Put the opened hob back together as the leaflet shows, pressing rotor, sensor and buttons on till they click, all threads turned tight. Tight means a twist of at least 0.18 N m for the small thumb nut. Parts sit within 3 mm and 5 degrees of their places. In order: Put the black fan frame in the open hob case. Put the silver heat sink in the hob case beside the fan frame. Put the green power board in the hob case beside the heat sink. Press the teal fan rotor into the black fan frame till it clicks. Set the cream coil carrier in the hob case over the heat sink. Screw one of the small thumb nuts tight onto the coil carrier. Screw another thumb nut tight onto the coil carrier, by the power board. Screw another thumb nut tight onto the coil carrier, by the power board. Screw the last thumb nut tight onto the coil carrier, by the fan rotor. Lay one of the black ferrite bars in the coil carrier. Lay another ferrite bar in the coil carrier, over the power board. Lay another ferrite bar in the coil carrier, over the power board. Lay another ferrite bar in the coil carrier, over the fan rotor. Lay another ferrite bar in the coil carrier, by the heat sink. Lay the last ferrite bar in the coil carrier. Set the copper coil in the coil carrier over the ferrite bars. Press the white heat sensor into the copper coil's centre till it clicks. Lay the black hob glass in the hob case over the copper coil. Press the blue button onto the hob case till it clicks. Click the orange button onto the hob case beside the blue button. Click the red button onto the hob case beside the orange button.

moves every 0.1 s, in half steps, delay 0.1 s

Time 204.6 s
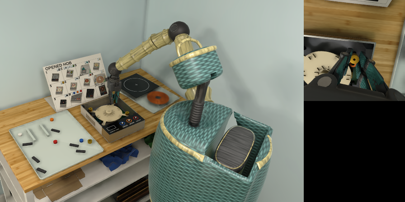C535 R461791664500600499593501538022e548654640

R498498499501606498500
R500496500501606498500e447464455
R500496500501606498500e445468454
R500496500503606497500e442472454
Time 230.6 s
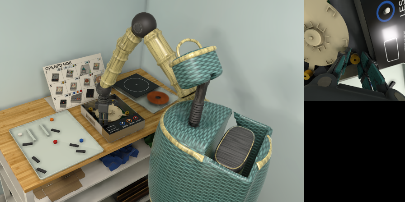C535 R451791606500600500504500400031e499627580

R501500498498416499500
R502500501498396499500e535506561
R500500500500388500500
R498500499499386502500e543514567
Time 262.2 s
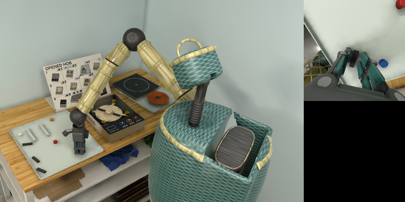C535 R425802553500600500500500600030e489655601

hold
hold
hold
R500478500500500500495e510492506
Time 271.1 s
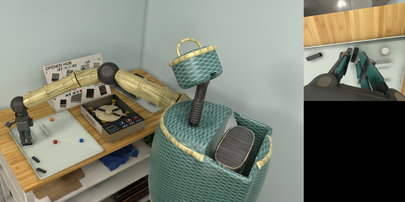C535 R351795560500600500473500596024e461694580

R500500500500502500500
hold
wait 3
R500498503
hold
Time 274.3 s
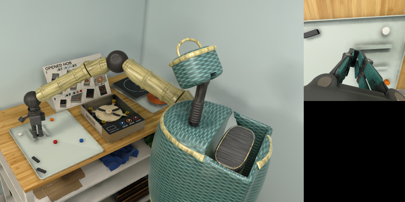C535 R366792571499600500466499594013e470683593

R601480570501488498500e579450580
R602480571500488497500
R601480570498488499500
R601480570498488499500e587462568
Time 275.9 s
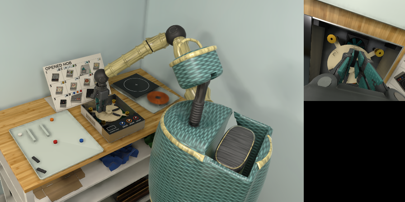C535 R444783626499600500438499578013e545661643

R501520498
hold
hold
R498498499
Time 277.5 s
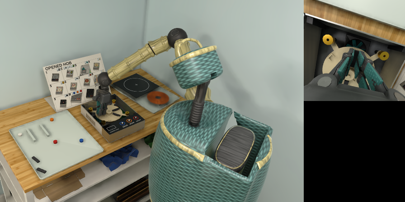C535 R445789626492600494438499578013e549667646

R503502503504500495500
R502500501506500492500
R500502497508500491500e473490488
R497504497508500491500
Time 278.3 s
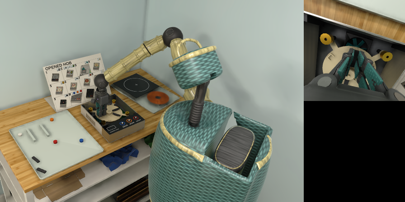C535 R445791626500600500438500578013e542665643

R498500499500500500510
R498500499500500500507
hold
hold
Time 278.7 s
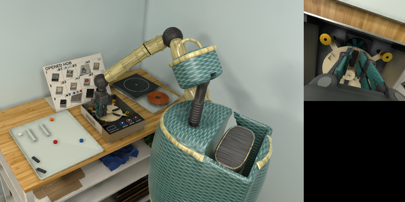C535 R445791626500600500438500578020e542665643

hold
hold
R501480498
R498458496500498500500
R490442487500492500500e512480495
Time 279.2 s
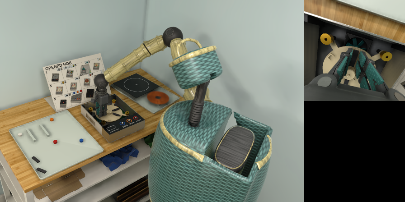C535 R445790626500600500438500578021e542664643

R479442472500486500503e499482492
R460466445500472500503e467488483
R441492421500458500503e434500476
R430508407500450497500e417510471
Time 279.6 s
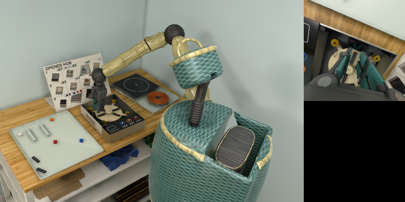C535 R440779619499600500429499570024e541660641

R428512402500448500500e411516469
R428514402499448502500e411520466
R428514402499448502500e412522462
R428514402500448500500e414526459
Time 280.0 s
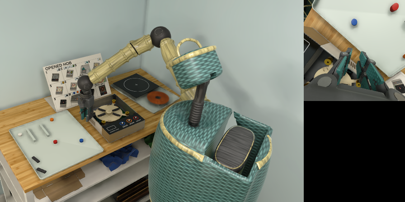C535 R425781598500600500407500537024e522663634

R426514401499446502500e414530456
R427514404499448502500e418530454
R428514405499448502500e419532450
R428514402499446502500e420536446
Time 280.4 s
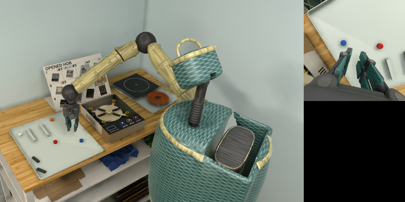C535 R408785577501600500400501498024e502669624

R426514401499448502500e423538443
R428514402500448503500e425540440
R428514402500448503500e428540434
R428514405499448502500e430542431
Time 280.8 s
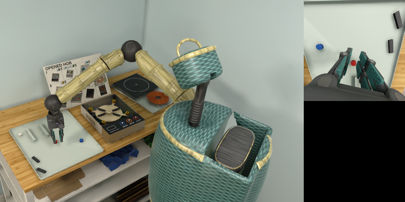C535 R392788555501600500409501458024e485677611

R430514407499448502500e434544429
R439516420500456503500e445540435
R451518437500466503500e457536445
R470520464500480503500e473528467
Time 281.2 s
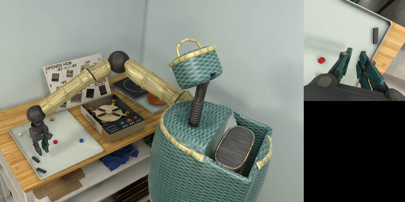C535 R378791535501600500431501428024e470687595

R489522485502492501500e488522487
R498514499e497510497
R500504503499500502500e502502504
hold
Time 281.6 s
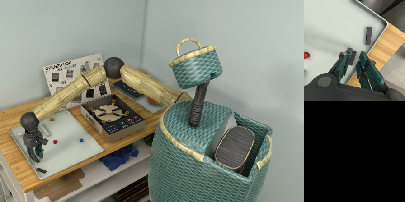C535 R374795530500600501439501421024e466692590

R500500500500500500500
hold
R500500500
hold
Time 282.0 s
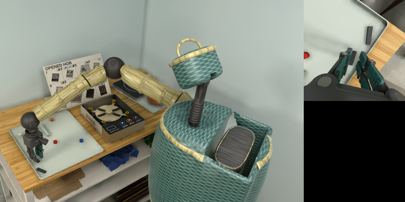C535 R373795530500600500439500421024e466692590

hold
hold
hold
R502500501
hold
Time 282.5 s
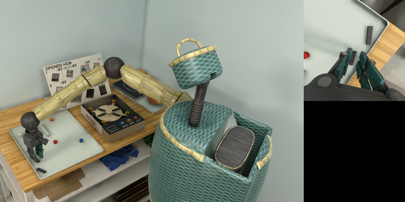C535 R373795530500600500439500421024e467692590

hold
hold
R501512498
R503524500
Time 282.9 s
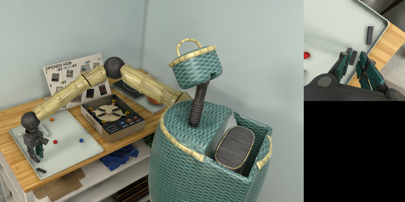C535 R374796530500600500439500421024e467691591

R503530500
R500526500
R500514500
hold
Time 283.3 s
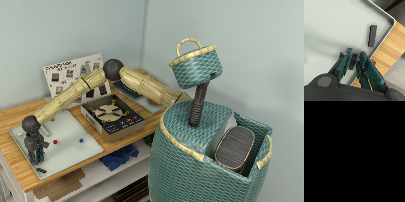C535 R374801530500600500439500421024e466694590

R500498500500500500486
hold
R500500500
hold
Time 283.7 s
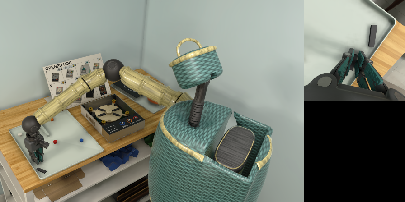C535 R374801530500600500439500421014e466695590

hold
R500500500500500500495
hold
hold
R506482505
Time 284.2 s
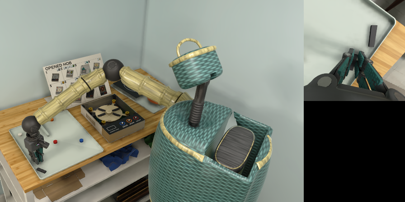C535 R374801530500600500439500421014e466695590

R514466514500504500500
R537460539500510500500e535464545
R562466563500516500500e553458568
R576472580500520500500e566454580
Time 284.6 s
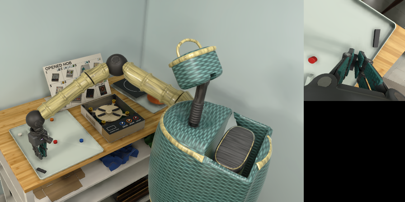C535 R380795536500600501435500424013e470689595

R584478587498520499500e574460583
R588480588498522499500e579460580
R588480590500524497500e584460577
R588480591500522497500e586468572
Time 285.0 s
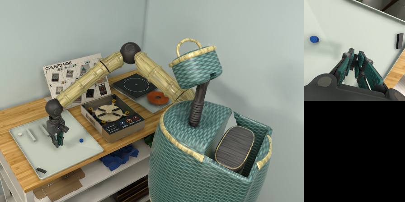C535 R398790555499600500423499436013e486679613

R588482591501522498500e589470568
R588482591501524498500e595470564
R590482589500524497500e597476561
R588480588500522497500e601478557
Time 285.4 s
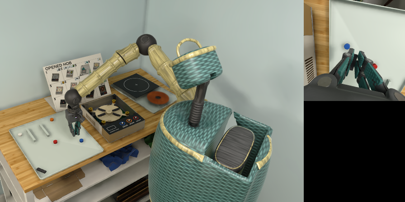C535 R417786575499600500413499450013e506672628

R588482591501522498500e607480554
R588482591501522498500e609486550
R587482589500524500500e612490545
R585482588498524499500e613494540
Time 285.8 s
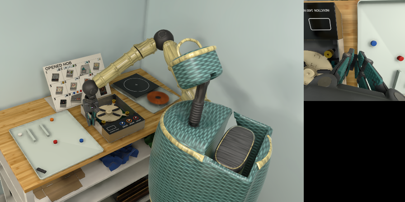C535 R436782595499600500406499465013e529668640

R585486588500522497500e612502537
R578498581501520498500e600508530
R568512568501518498500e583512523
R542524543501512498500e545516515
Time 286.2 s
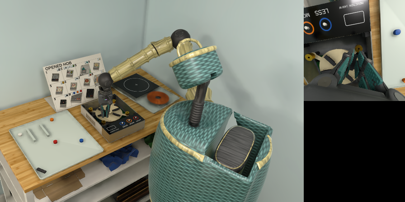C535 R454781613499600500402499481013e554669648

R519532518e509518508
R505530504
R500520500
R500508500
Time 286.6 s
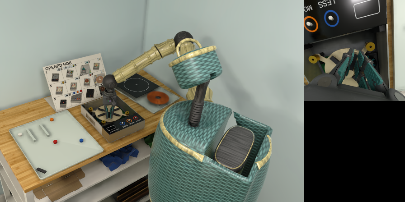C535 R458787617500600500401500485013e559672651

hold
hold
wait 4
R500500497
hold
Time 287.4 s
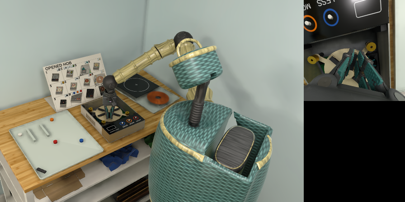C535 R458787618499600500401499485013e559672651

hold
hold
R501502498490500497500
R503508497480502496500
R501512498484502497500
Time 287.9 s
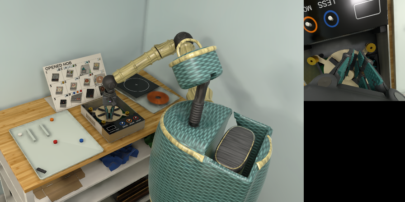C535 R458788617501600497401500485013e559673651

R500514503
R499508504502500501500
R499502504504500501500
R499502502510500501500
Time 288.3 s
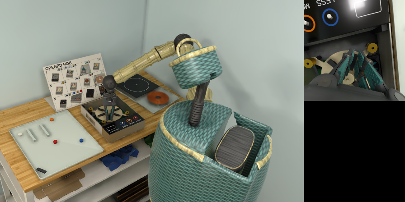C535 R458790618501600491401500486013e560677652

R498504499512500502500
R498504496512500502500
R500502494510500501500
hold
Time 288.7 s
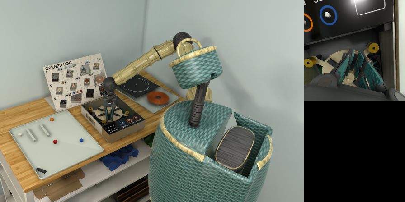C535 R458791618500600498401500486013e557674651

hold
hold
R500500497502500501510
R500500497502500501507
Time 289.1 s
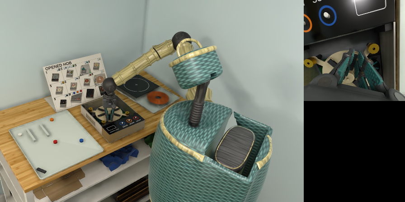C535 R458791618501600501401501486013e556673650

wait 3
R500500500
hold
hold
R500478500e512498502
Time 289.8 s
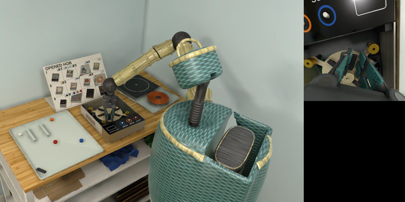C535 R458791617500600501401500485021e556673650

R498456496498498499500e518490500
R490440484497496500500e508480494
R477442465497490500503e489476488
R455466436494482498503e449482483
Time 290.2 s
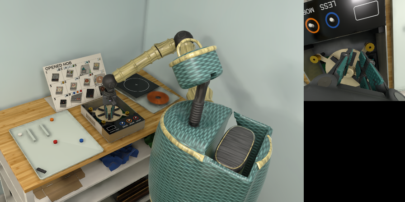C535 R458783616500600500401500484021e559670650

R439494411493476496500e413496479
R428508400490472497500e397504473
R428512397490472497500e395510469
R430512394490470497500e393516465
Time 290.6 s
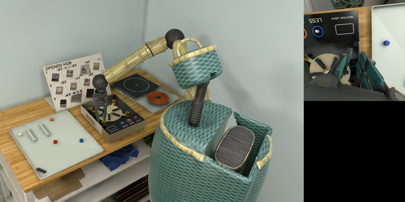C535 R445780599503600495405501467024e542668645

R429514392490470497500e393520462
R427514394490470497500e394526458
R427514394490470497500e397528452
R427514397491472495500e396534446
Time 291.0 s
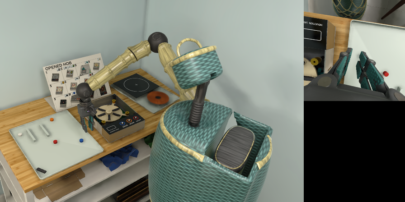C535 R430782575508599489415501447024e518672636

R427514397491472495500e400536442
R427514394491470495500e401540435
R429514395492470494500e406544431
R430514397494472495500e407542421
